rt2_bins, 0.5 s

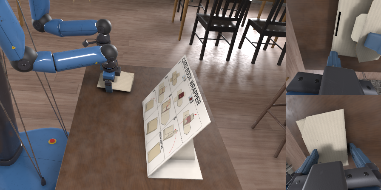R 455 62 42, 0 44 -90, 0 -90 -44, 92. L 391 176 43, 1 3 -100, -4 -100 -3, 0. Base. Camera 632 -1012 749, -1 82 -58, 99 9 11

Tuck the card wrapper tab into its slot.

0 128 131 132 122 127 128 92 128 128 128 128 128 128 254 128 128 128
